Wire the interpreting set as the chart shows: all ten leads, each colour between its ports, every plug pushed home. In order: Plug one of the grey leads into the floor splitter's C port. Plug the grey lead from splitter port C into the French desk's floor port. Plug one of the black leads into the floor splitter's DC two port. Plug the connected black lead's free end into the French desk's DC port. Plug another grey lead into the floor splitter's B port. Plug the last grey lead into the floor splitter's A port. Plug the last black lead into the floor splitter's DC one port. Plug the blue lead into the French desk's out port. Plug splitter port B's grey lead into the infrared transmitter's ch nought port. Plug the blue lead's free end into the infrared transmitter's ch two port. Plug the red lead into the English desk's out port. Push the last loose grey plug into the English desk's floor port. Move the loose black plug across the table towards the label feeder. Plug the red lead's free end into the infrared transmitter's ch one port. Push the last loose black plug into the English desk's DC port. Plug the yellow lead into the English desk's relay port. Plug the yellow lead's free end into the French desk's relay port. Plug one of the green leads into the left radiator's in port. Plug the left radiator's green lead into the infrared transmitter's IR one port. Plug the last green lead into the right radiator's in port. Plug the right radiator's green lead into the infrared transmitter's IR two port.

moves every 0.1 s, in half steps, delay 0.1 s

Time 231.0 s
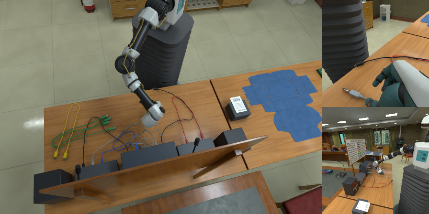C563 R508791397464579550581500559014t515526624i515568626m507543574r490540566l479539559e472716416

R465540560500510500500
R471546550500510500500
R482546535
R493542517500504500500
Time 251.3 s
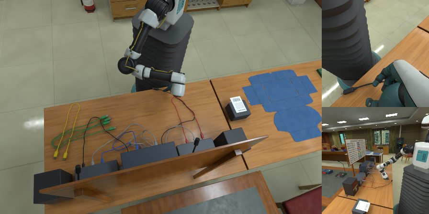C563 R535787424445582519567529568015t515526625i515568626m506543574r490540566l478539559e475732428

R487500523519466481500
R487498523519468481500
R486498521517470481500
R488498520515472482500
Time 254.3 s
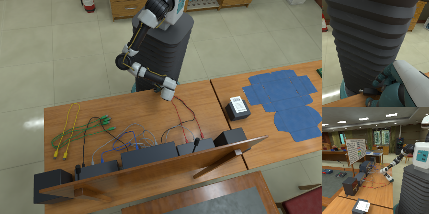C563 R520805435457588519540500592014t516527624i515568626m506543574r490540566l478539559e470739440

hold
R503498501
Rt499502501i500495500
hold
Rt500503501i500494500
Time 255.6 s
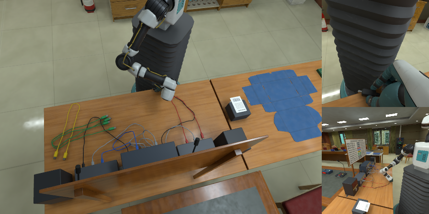C563 R521805435457588518540500592004t516531625i516556626m506543574r490540566l478539559e471739440

Rm500500497l501501497
Rt500516495i502486495m500500497r500500497
Rt500514496i502487496m500500497r500500497l501500498
Rt500516495i502486495m500500497r500500497l500500498
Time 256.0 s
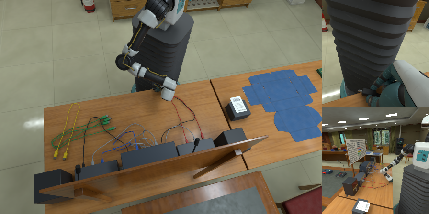C563 R521805435457588518540500592003t516532625i516556626m506544570r490540562l479540556e471739440

Rm500500497r500500497l500500498
Rm500500497l500500498
Rm500500497r500501497l500501498
R503488501
R503466501m500500497l500501498
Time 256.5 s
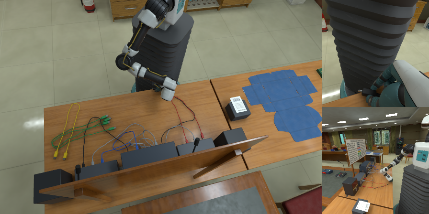C563 R521805435457588519540500592003t516532625i516556626m506544566r490541558l479540553e470738440

R509448500500506500500t500513496i502488495r499501499
R523442496500516500500t500509498i501491497m500501498l500501499
R539454492500528500500i501492497m500501500r500502500
R551474488500536500500t501510498i502490497r500501500
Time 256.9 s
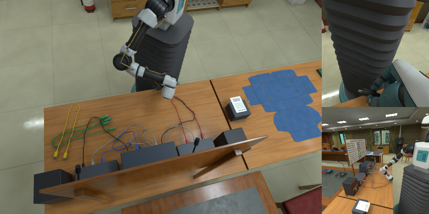C563 R523797434458588521545500589003t516532625i516556626m506544563r490542557l478541551e467729431

R555490488500542500500t500509497i501492497m500500501l501500501
R558496489500544500500t500508498r500500501
R560496488502544499500m500500501l500499501
R560496488500544500500l500499501
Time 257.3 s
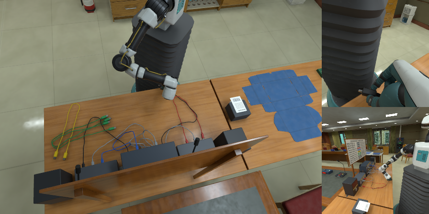C563 R533795433465588531567500574004t516532625i516557626m506545564r490542557l479542552e468728429

R558498489500544500500i501492498m500500501
R558498489500544500500r500500501
R558498489499542498500
R558496489499542498500
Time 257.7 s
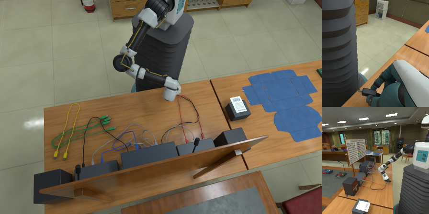C563 R544794430475588540585500552004t516532625i516557626m506545565r490542558l478541553e469729429

R559496491499542498500
R559496491500544500500
R557498492500544500500t501508498
R556498490500544500500
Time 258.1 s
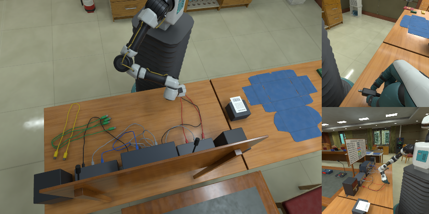C563 R557794428489588546597500523004t516532625i516557626m506545565r490542559l478541553e470732431

R557498492500542500500
R557496492499542498500
R557496492497542499500t500509498
R557498492498544501500
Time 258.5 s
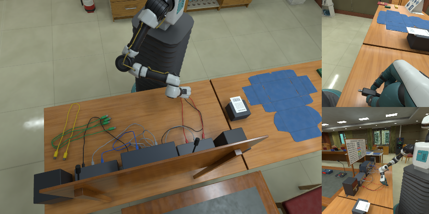C563 R566794427501588547600500499004t516532625i516556626m506545565r490542559l478541553e472738437

R558498493500544500500t500508498
R558498493500544500500t501509498i502490497r500500499
R557496492500544500500t501508498i502492497
R557496492498542501500t501509498i502490497
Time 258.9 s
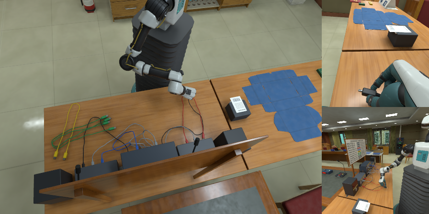C563 R577794425514588545596500471004t516532625i516556626m506545565r490542558l478541553e478747449

R557498492498542501500t500511497i501490496m500500499l500501499
R554504495498540501500t500510497i501491497
R545514496498534501500t500511497i501490496r500500499
R535526497498524501500t500512496i502488496m500500499
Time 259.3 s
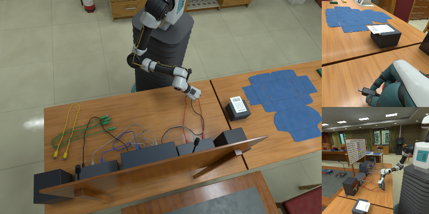C563 R589795423526588539583500444004t517532625i516556626m506545565r490542558l478542552e490756462

R521534497499516498500t500511497i502490497m500500498r499501498
R509536500t500508498i501492498m500500499r500500499
R503534501m500500501r500500501
R501530502498500501500l501499501
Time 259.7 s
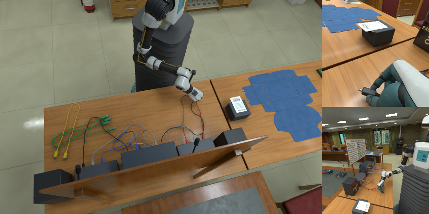C563 R592801422529588537579500439004t517532625i516557626m506545563r490543557l478542552e494758467

R501524502
hold
hold
hold
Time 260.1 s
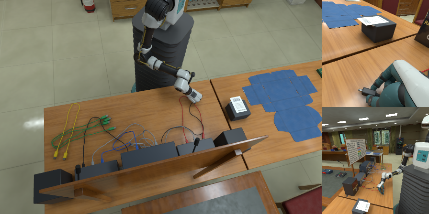C563 R592805422529588537579500439004t517532625i516556626m506545565r490542558l479541553e495758468

R501498502t500506499i501494498m500500501
Rt500502499i500498499
Rt500499500i500501500m500500499
Rt500497500i500503500m500500499
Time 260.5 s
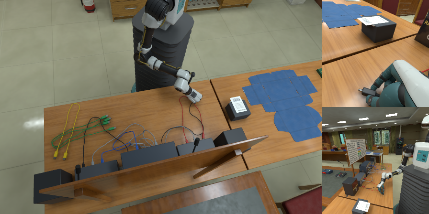C563 R592805422529588537579500439005t517531625i516557626m506545566r490542558l479541553e495758468

Rt500495500i499505500
Rt499491499i499513499m500500502r500498503l500499502
Rt499495499i499510499m500499507r500498504
Rt499500499i500506499r500499503l500499505
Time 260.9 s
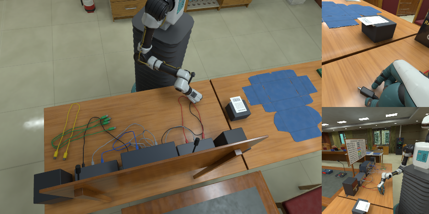C563 R592805422529588537579500439017t516523624i515567625m507544567r490541560l478540554e495758468

Rm500500504r500500502
Ri500499500m500500502r500500502l500500504
Rm500500502r500500502
Rr500500502
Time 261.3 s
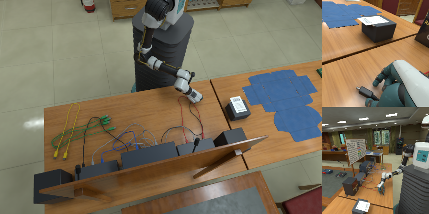C563 R592805422529588537579500439015t516526624i515568625m507544572r490541564l478539559e495758468

Rm500500502r500500502
Rr500500502
R503490501
R503474501
R497456495
R487442484
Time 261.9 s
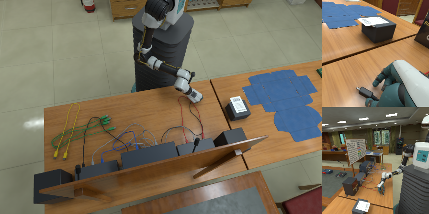C563 R592802422529588537579500439015t515526624i515568625m507544574r490541566l478540559e494758467

R478436473
R475438466
R475446466
R479460475
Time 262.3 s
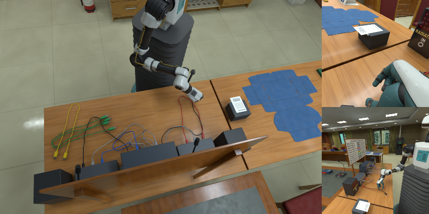C563 R587790416529588537579500439015t515526624i515568625m507544574r490541566l478540559e486753456

R487474484
hold
hold
hold
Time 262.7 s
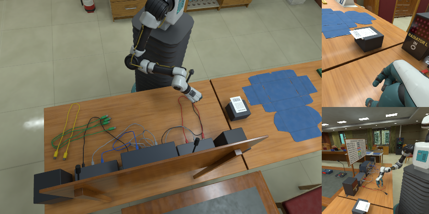C563 R585787414529588537579500439015t515526624i515568625m507544574r490541566l478540559e482750451

R500496496500508500500
R495496487502516499500
R490494478501526497500
R487494473501534497500
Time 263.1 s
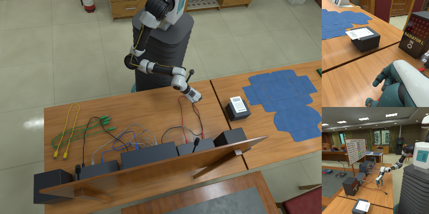C563 R584787412533588535573500432015t515526624i515568625m507544574r490541566l478540559e481750452

R485494469501540497500
R485494469501542497500
R487492468501542497500
R487494468501542497500
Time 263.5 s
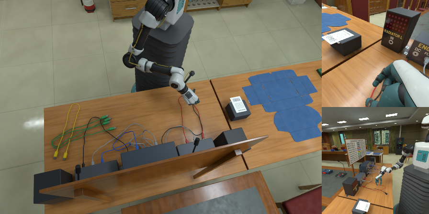C563 R582786405543587526553499415015t515526624i515568625m507544574r490541566l478540559e479750455

R486492466501544497500
R484494467501544497500
R484494467499544498500
R487494468499542498500
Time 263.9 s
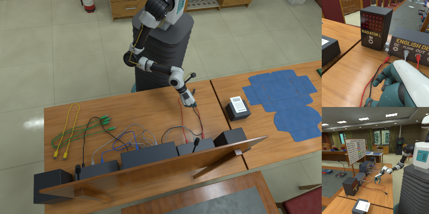C563 R579785398550586513527499404015t515526624i515568625m507544574r490541566l478540559e480752459

R489492467499542498500
R489492467501542497500
R487494468500544496500
R487494468498544496500
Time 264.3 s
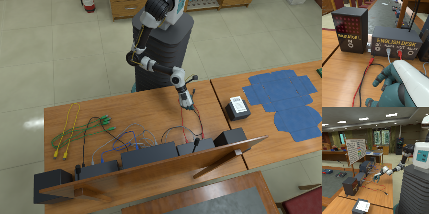C563 R576784390554584497496499400015t515526624i515568625m507544574r490541566l478540559e485754462

R487492468499544498500
R489492467499542498500
R489492467499542498500
R489494467499542498500
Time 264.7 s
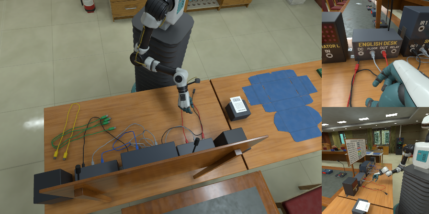C563 R573783384552584484472499404015t515526624i515568625m507544574r490541566l478540559e491756463

R489492467499544498500
R489492467498544496500
R489492467496544497500
R489494467497542499500
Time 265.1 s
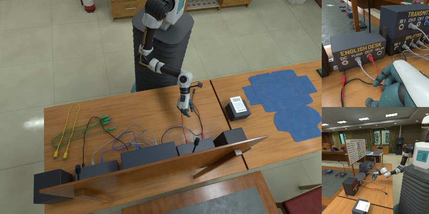C563 R571782377547582468446499416015t515526624i515568625m507544574r490541566l478540559e499758462

R490492469499542498500
R489492467499542498500
R489492467496544497500
R491492466497542499500
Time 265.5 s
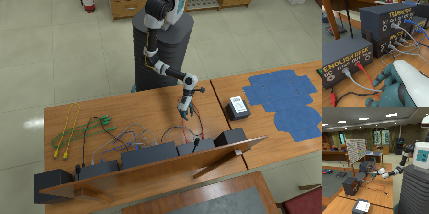C563 R568781370538581456425499434015t515526624i515568625m507544574r490541566l478540559e508758458

R492492468497542499500
R491490466497544499500
R489492467496544497500
R491492466496542497500
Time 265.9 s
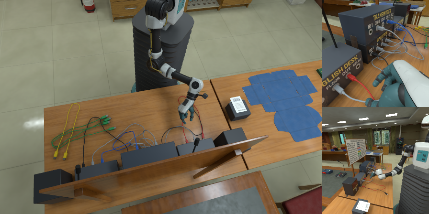C563 R566780363525580445409499458015t515526624i515568625m507544574r490541566l478540559e518756453

R490492469499540498500
R492492473499536498500
R493492479499528498500
R496494484497520499500
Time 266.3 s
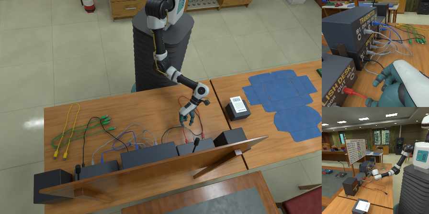C563 R563779357511579440402500482015t515526624i515568625m507544574r490541566l478540559e527753446

hold
R499496498500504500500
R499496503
hold
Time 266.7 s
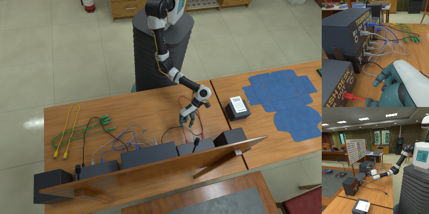C563 R563779356509579439401500485015t515526624i515568625m507544574r490541566l478540559e528752445

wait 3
R500496504
hold
hold
R499496503
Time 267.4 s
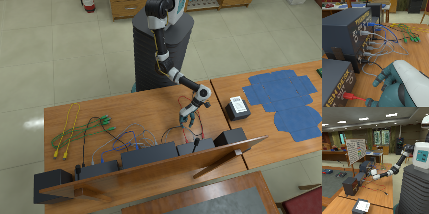C563 R563779356509579439401500485015t515526624i515568625m507544574r490541566l478540559e528752445

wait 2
B502503499
B509510495
B518521490
B528532485
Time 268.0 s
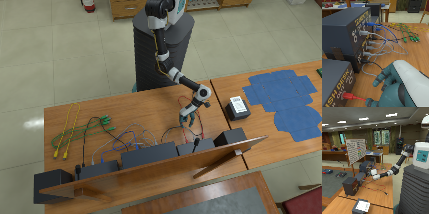C563 R565779358509579439401501487015t515526624i515568625m507544574r490541566l478540559e532752447

B535541481
B540547478
B542549477
B541546478
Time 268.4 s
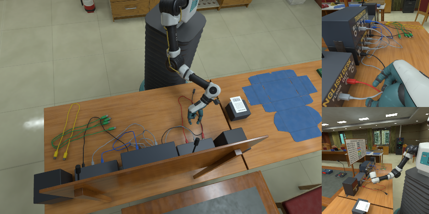C563 R581778364504579439400500493015t515526624i515568625m507544574r490541566l478540559e551752455

B537542480
B530535484
B522525488
B512514493
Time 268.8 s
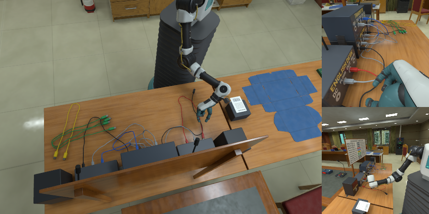C563 R591779367502579439400500497015t515526624i515568625m507544574r490541566l478540559e566752459

hold
hold
hold
hold
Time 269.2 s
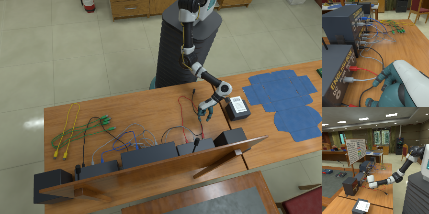C563 R590779367502579439400500497015t515526624i515568625m507544574r490541566l478540559e567752460

hold
hold
hold
hold
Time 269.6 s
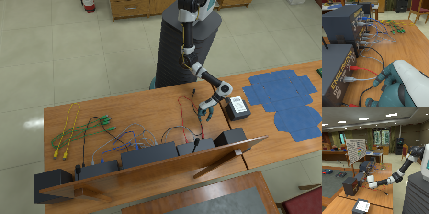C563 R591779367502579439400500497015t515526624i515568625m507544574r490541566l478540559e567752460

hold
hold
hold
R501518506
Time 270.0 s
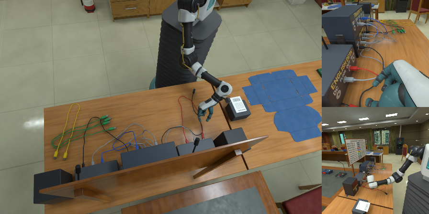C563 R591779367502579439400500497015t515526624i515568625m507544574r490541566l478540559e567752460

R502544508t500507499i501493499m500500499r500500499
R501574511t499500500i500499500m499500500r500500501
R500586509t500509498i501491498m500500499r500500499l501500499
R503578496500498500500t499498501i499503501m500500501r500500501l501500500
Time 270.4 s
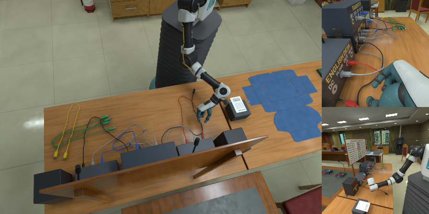C563 R591791368502579439400500497010t515529624i516564625m506544573r490541566l478540559e568753462

R508556477t500498501m500500501
R512528459i499505501
R513512452
R513504449
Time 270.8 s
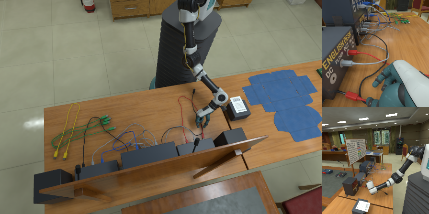C563 R593799362502579439400500497013t515527624i515566625m506544574r490541566l479540559e574749457

R515502448
R514508454
R510512460
R506522478
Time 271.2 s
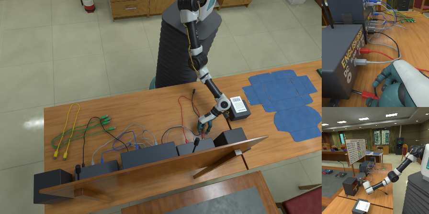C563 R595802351502579439400500497013t515527624i515566625m506544574r490541566l479540559e582741449

R502526495
R500520512
R498506517
R498498517
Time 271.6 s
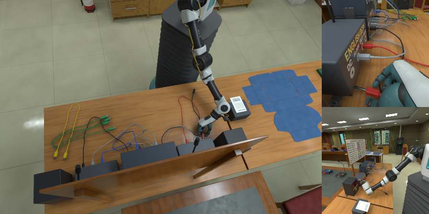C563 R595805353502579439400500497013t516527625i515566625m506544574r490541566l479540559e585739448

hold
hold
hold
Rt499506500i500495500
hold
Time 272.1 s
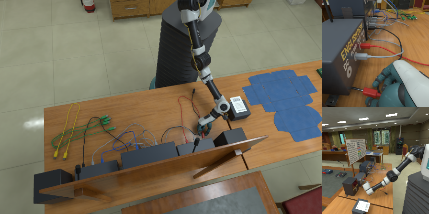C563 R595805353502579439400500496010t516529625i515565626m506544574r490541566l479540559e584740449

Ri500495500
Rt499506500i501494500
Ri501495500
Rt499506500i501494500
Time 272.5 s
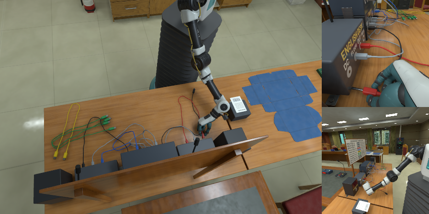C563 R595805353502579439400500496003t516533625i516560626m506544574r490541566l479540559e584740449

Rt499504498i500496498
Rt499509497i501491497m500500498r500500498l500500499
Rt500514495i502487495m500500497r500500497l500500497
hold
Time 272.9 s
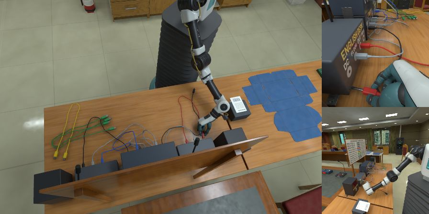C563 R595805353502579439400500496002t517534625i516558625m506544572r490541564l479540557e584740449

R497498504498500501500t500515495i502487496m500500497r500500497
Rm500500497r500500497l501501498
Rm500500497l501501498
Rm500500497r500500497l500501498
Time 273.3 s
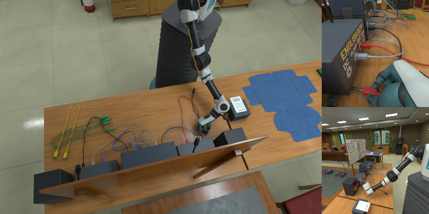C563 R595805353502579438400500496002t517534625i516558626m506544568r490540560l479541554e584741449

hold
Rm500500497r500500497l500500498
R497496511t501522491i504480491m500500497r500501498
R493492529t502532485i506471485m500500497l500501498
R489488547t501529487i504473486m500500497r499501499
R486484558t501520492i501480491m500501498r499501498l500501498
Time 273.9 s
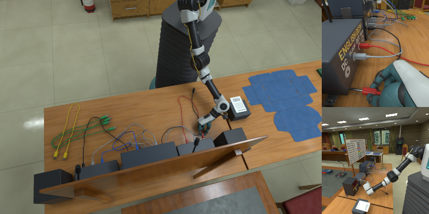C563 R594805356502579438400500496000t515536624i518558626m506544565r491541558l479541552e579745453

R485484561t503516495i502484494m500501498
R483484561t504519493i503480492r500501499
R487476555t504523491i503477490r500501499
R488460545t504526489i502474488
